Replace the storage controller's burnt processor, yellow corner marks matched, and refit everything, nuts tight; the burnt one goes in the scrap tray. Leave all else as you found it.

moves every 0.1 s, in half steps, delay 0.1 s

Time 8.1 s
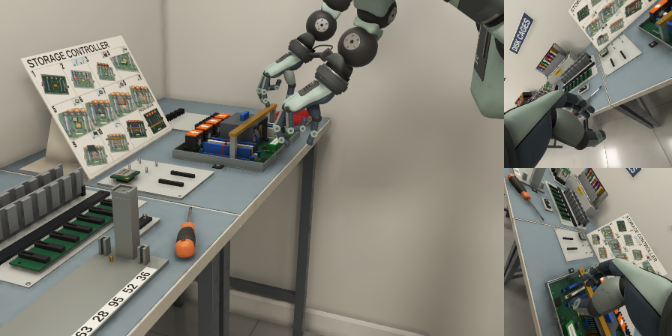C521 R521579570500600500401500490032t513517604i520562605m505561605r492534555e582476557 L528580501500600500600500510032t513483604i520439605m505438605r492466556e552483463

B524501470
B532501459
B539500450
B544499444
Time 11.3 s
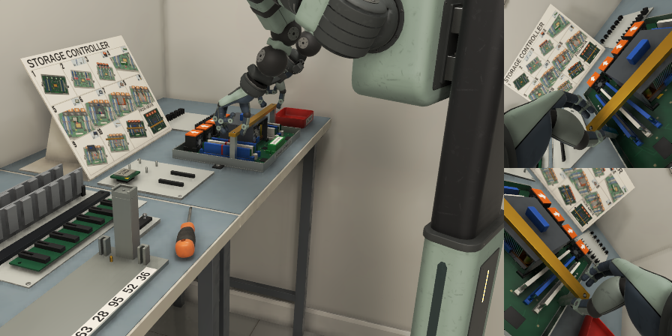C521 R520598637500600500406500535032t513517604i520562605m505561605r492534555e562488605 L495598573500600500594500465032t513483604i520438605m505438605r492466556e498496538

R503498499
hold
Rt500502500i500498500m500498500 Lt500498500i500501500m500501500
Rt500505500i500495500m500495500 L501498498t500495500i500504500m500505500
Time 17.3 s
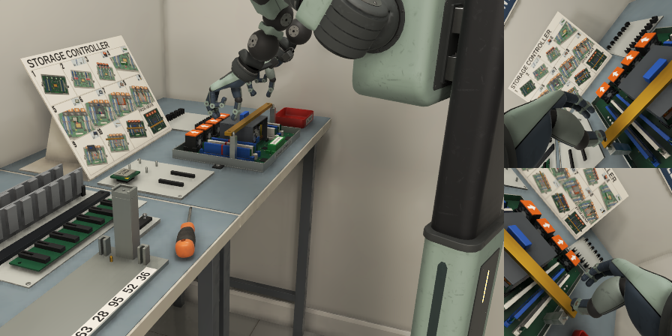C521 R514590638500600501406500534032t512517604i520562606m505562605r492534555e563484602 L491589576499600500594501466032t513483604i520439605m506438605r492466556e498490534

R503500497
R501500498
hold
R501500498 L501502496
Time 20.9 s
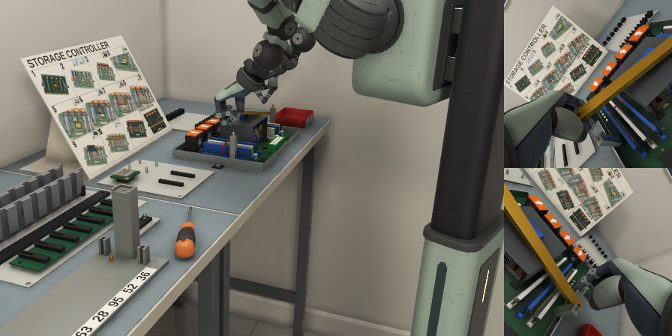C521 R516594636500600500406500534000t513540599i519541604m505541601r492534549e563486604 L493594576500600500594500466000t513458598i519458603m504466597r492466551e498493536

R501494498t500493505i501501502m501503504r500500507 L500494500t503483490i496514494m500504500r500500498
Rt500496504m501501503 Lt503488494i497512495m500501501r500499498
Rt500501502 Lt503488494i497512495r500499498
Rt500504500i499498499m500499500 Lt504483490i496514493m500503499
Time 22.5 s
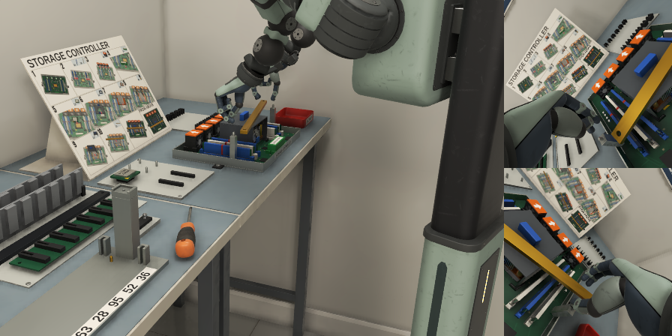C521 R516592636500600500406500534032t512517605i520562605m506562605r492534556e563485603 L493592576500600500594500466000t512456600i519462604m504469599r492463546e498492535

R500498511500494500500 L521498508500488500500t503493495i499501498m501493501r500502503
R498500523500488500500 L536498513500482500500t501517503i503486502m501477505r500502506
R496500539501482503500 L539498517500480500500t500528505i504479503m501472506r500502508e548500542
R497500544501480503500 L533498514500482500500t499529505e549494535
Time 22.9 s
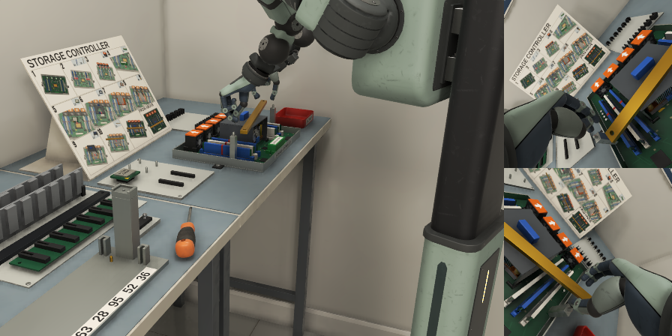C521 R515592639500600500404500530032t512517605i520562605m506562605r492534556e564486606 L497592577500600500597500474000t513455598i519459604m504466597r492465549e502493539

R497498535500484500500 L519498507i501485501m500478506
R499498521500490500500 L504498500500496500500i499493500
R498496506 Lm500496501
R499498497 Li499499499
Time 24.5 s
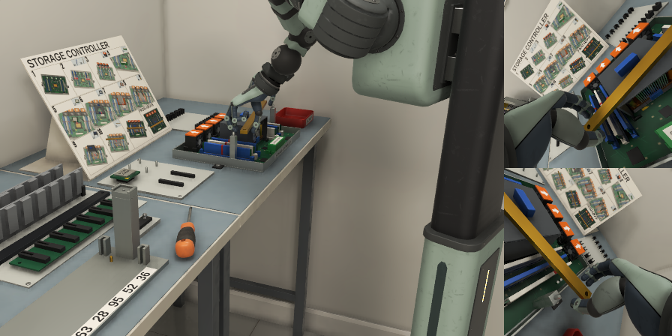C521 R514599647500600500401500517032t512517605i520562605m506562605r492534556e565495614 L502598580499600500598501482032t513483604i520438605m505438605r492466555e510497548

Rt500502500m500499500 Lt500499500i500502500m500501500
Rt500506500i500496500m500495500 Lt500496500i500505500m500504500
Lt500495500i500506500m500505500
Rt500505500i500496500m500495500 Li500506500m500505500
Rt500505500i500496500m500495500 Lt500496500i500506500m500505500
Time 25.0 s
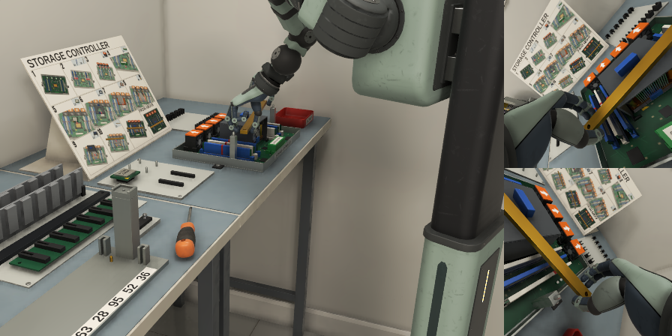C521 R514599647500600500401500517024t513522605i520558605m506558605r492534556e565495614 L502598580499600500598501482024t513480604i520443606m505442605r492466555e510497548

Rt500504500i500496500m500495500 Lt500496500i500506500m500505500
Rt500504500i500496500m500495500 Lt500496500i500506500m500505500
Ri500496500m500494500 Lt500496500i500506500m500505500
Rt500500499i500496500m500500499 Lt500501500i500501499m500505500
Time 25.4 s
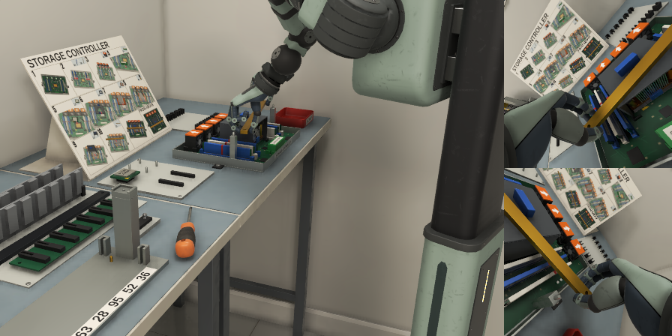C521 R514599647500600500401500517016t513525605i520554605m506553606r492534556e565495614 L502598580499600500598501482016t513477605i520448606m505448605r492466555e510497548

Ri500495500 Lm500505500
Rt500504499i500499500m499497499 Lt500492498i499505498m500502499
Rt501511498i499497499m499493499r500500499 Lt501484496i499508498m500503498r500500498
Rt502517495i499495497m499491497r500500497 Lt502479493i498511497m500505496
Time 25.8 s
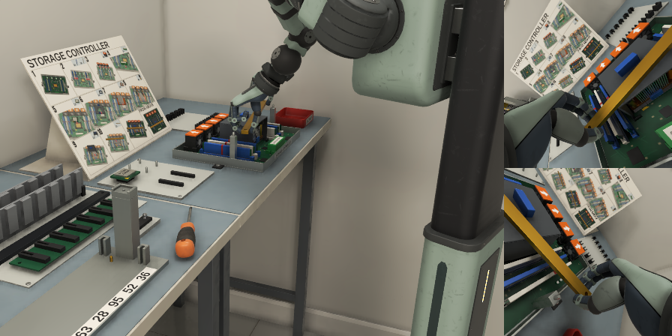C521 R514599647500600500401500517016t513524604i520552606m505552605r492534556e565495614 L502598580499600500598501482015t512477605i520450605m505450606r492466555e510497548

Rt502520494i498492497m500490496 Lt502481494m500507496r500500498
Lr500500498
Ri499493498r500500498 Li498512496r500500498
R501494498r500500498 L499496497r500500498
R501492498r500500498 L500494496
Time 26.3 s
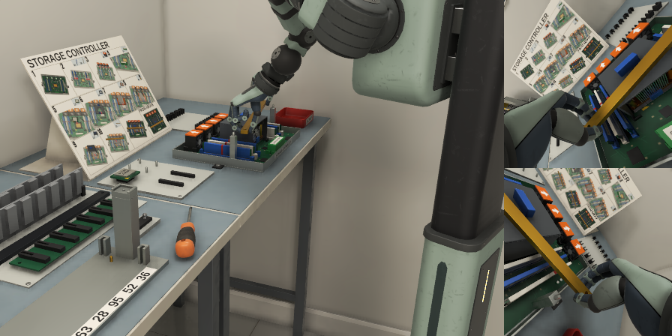C521 R514599647500600500401500516013t513526605i519552605m506551606r492534553e565495614 L502598580499600500598501482013t513475604i519450606m506450605r492466552e510497548

R501492496 L501492496r500500498
R501492496t501518494r500500498 L501492498
R501492496 L501492498
Rt502517494i499493498m499491496r500500498 Lm499506498r500499498
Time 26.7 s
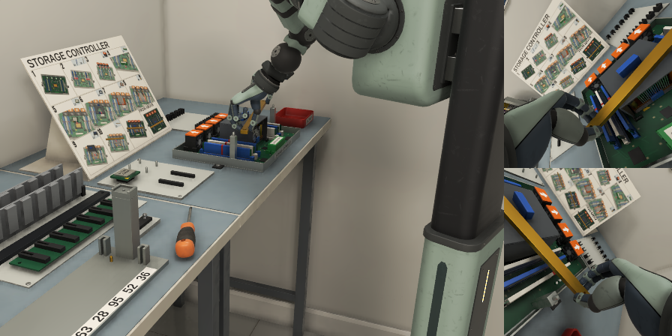C521 R514597647500600500401500517010t513528604i520551605m506550605r492534550e565494614 L501597580499600500598501483013t513476604i519450606m506450605r492466550e510496547

Rr500501498 Lm500503499
Rt499490504i501505502m500503503r500500502 Lt500509503i501496501m500495503r500500502
Rt499493504i501501502m500500503r500500507 Lm500499503r500501507
Rt499496503i501499501m500498502r500499507 Lm500500503
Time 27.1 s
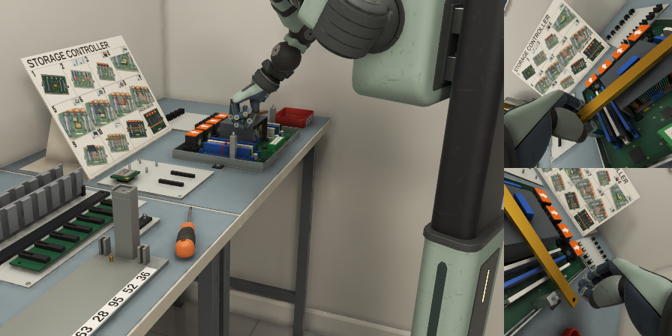C521 R514597647500600500401500517000t514538601i519547604m505545603r492535549e565494614 L501597580499600500598501482000t513465601i519457604m505456603r492465549e510495547

Rt500502501i500496500m500496500 Li501497501m500503501
Rt500496500i500502500m500505500 Lt500500501i501496501m500496500
Rt500491500i500507500m500510500
Rt500488500i500510500m500513500 Li500498500
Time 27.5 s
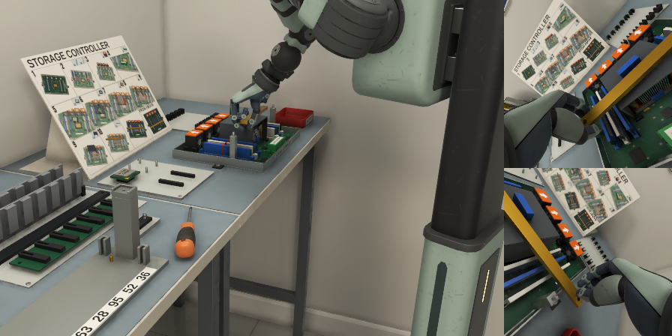C521 R514597647500600500401500517000t513534605i520547605m505544605r492534555e565494614 L501597580499600500598501482007t513473604i520452605m505455605r492466555e510495547

Rt500487500i500511500m500513500
Rt500490500i500509500m500510500
hold
hold
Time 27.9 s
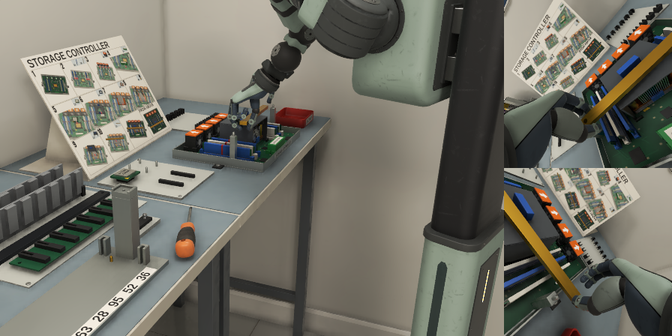C521 R514597647500600500401500517026t513520605i520559605m505559605r492534555e565494614 L501597580499600500598501482009t513472605i520450605m505450605r492466555e510495547

hold
hold
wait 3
R503506499
R504516500500502500500
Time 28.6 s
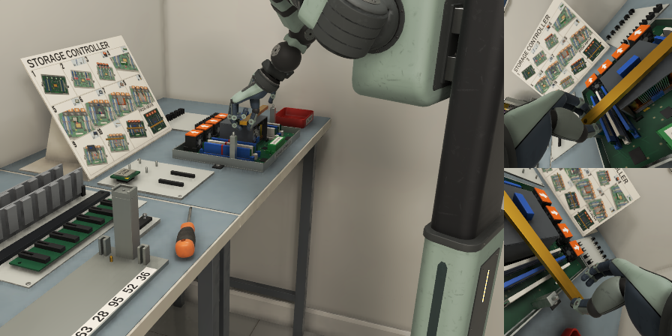C521 R514597647500600500401500517032t513517605i520561605m505562605r492534555e565494614 L501597580499600500598501482009t513472605i520450605m505450605r492466555e510495547

R507526498
R507530498502502501500
R507528498500502500500
R507520498500502500500
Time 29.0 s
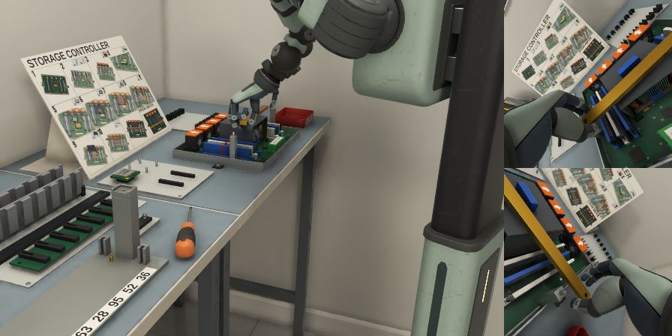C521 R515602647500600500402500518032t513517605i520561605m505562605r492534555e565498615 L501597580499600500598501482009t513472605i520450605m505450605r492466555e510495547

R505510498
hold
hold
hold
hold
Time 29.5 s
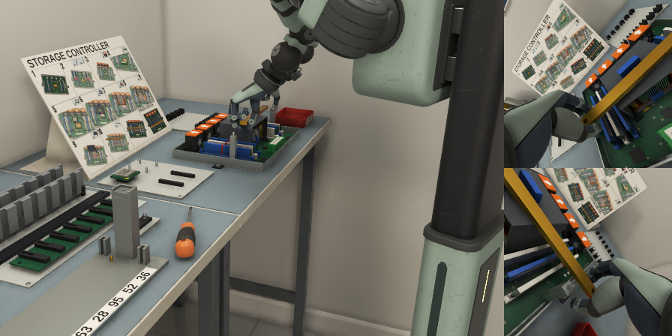C521 R516605647500600500402500519032t513517605i520561605m505562605r492534555e564500616 L501597580499600500598501482009t513472605i520450605m505450605r492466555e510495547

R499498497
hold
R500498496
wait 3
Rt500505500i500497500m500496500
Rt500508500i500493500m500493500
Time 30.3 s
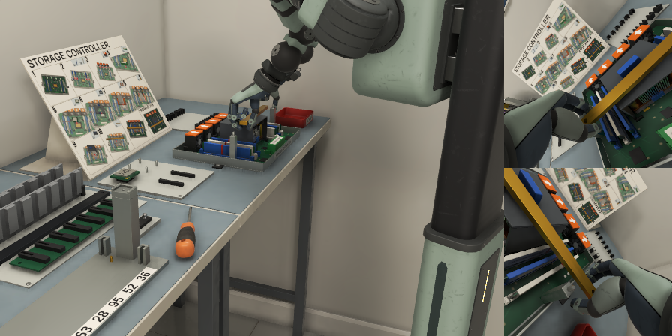C521 R515605647500600500402500519032t513517605i520561605m505562605r492534555e564500616 L501597580499600500598501482009t513472605i520450605m505450605r492466555e510495547

Rt500509500i500490500m500490500
Rt500505500i500495500m500495500
Rt500504500i500495500m500494500
Ri499499500m500498500
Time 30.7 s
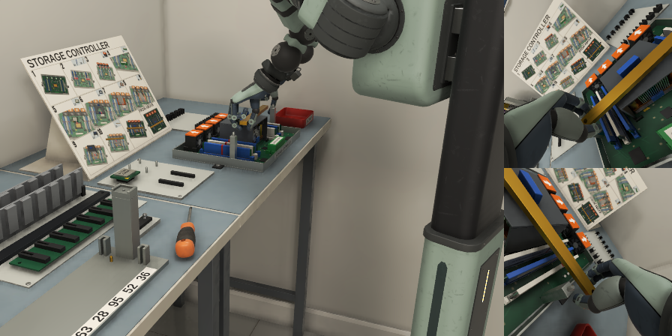C521 R515605647500600500402500519015t513525605i520553605m505553606r492534555e564500616 L501597580499600500598501482009t513472605i520450605m505450605r492466555e510495547

Rt500507498i499496499m500496498r500500499
Rt500502500i500498500m500499500r500501500
R501496498t500505498i500497499m500497499
R501494498t501509497i499495498m500495498r500500498
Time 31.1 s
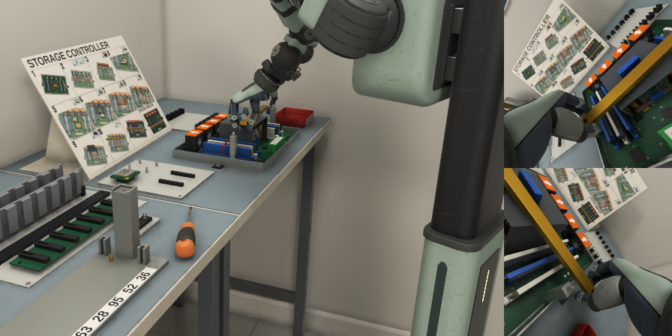C521 R515605647500600500402500519008t513530604i520550605m505550604r492534555e564500616 L501597580499600500598501482009t513472605i520450605m505450605r492466555e510495547

R501492496t501513495i499493498m499493497
R501488496t501510497i499495499 Li500501500
R501484498t500505498m500498499r500500498
R501482498t500502500m500500501r500500498 Lt499499499
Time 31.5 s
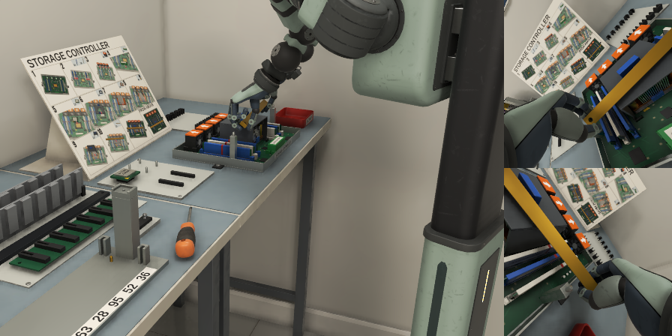C521 R516604647500600500402500519000t514538601i519546604m505544603r492534553e564499616 L501597580499600500598501482010t513472605i520449605m505450605r492466555e510495547

R501480496t500499501i500499500r500500498
R500480496t500498501i500501500m500501501r500500498
R499478497t500497501r500500498
R501476498m500501501r500501499 L501498496
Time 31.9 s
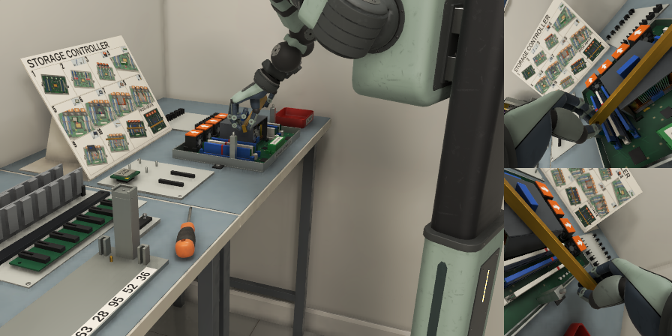C521 R516600647501600500402500519000t513536602i519546604m505545604r492534551e565496615 L501597580499600500598501482009t512471604i520450605m505450605r492466555e510495547

R501478496t500498501i500500501 L501494496
R501482496i501501501m500501501r500501501 L501488498
R501482498t500499500r500500502 L501486498
R501482498i500499500 L501486498
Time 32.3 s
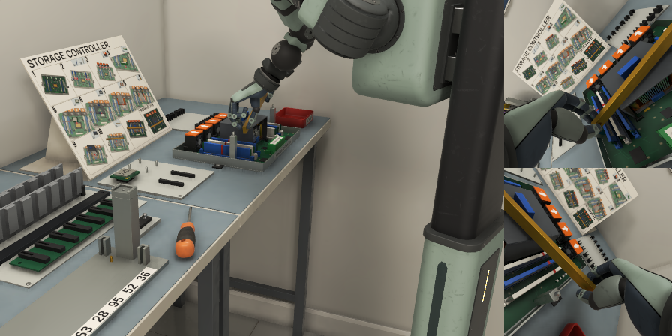C521 R516596647501600500402501519002t513533604i519548605m505546605r492535550e566492614 L502595580499600500598501482009t512471604i520450605m505450605r492466555e510495546

R501486498r500499502 L501486496
R501488498t500500501 L501488496
Rr500500502
hold
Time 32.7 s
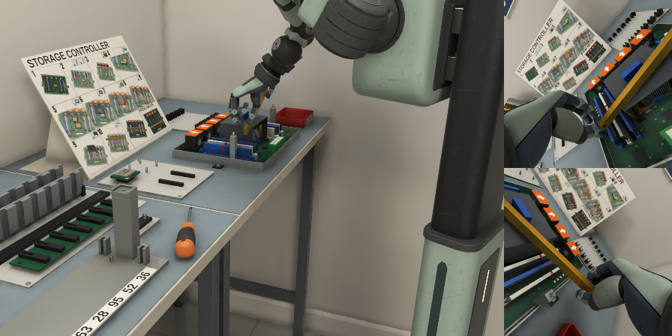C521 R516593647501600500402500519003t513532604i520548606m505546605r492534552e567490613 L502593580499600500598501483009t512471604i520450605m505450605r492466555e510492545

R501498496r500500501
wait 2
Rt500500499 Lt500504501i500496500m500496500
Lt500508501i500492500m500493500
Lt500509500i500491500m500491500
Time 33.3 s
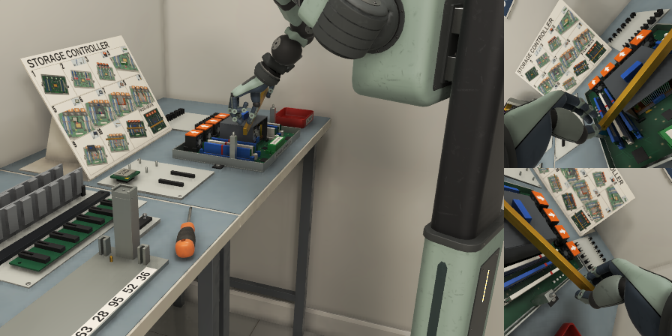C521 R516593647501600500402501519003t513531605i520548606m505546605r492534554e567490613 L502593580499600500598501483009t512472604i520450605m505449605r492466555e510492545

hold
hold
hold
hold
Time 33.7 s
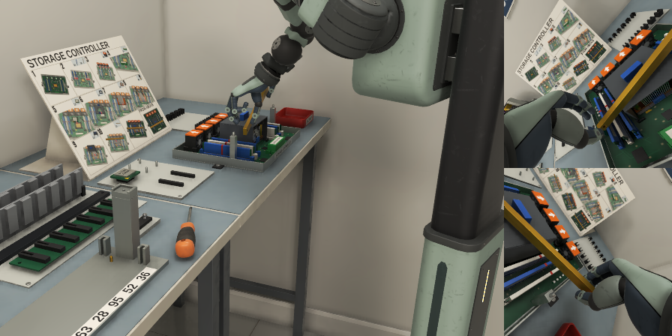C521 R516593647501600500402501519004t513530604i520548606m505546605r492534554e567490613 L502593580499600500598501482027t512480604i520441605m505441605r492466555e510492545

hold
L502500501
L505502508502502501500
Rr500500501 L508510514
L506520513
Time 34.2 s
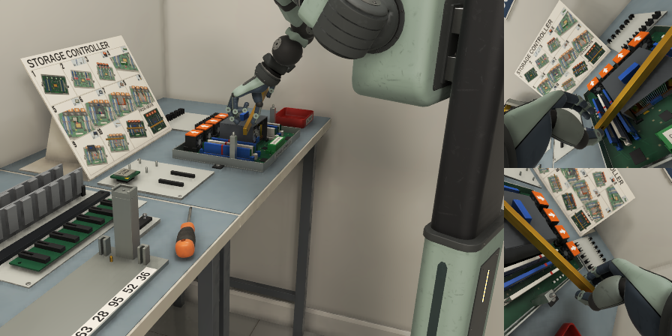C521 R516593647501600500402501519004t513530604i520548606m505546605r492534554e567490613 L502593581499600501598501482027t512480604i520441605m505440605r492466555e511493546

L504526508
L502522501
L501516496500502500500
hold
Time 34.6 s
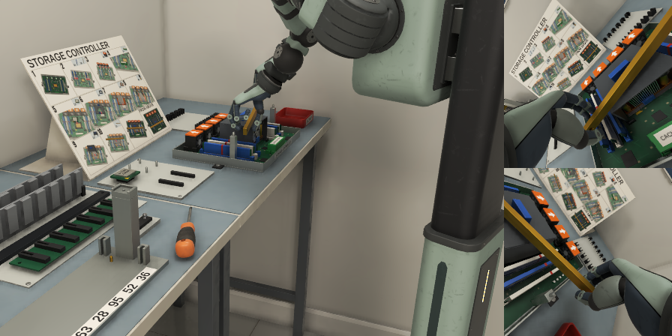C521 R516593647501600500402501519004t513530604i520548606m505546605r492534555e567490613 L503598583499600500598501481027t512480604i520441605m505440605r492466555e512497549

hold
L501498498
hold
Lt501497500i500504500m500504500
Lt501496500i500505500m500505500
Li500505500m500505500
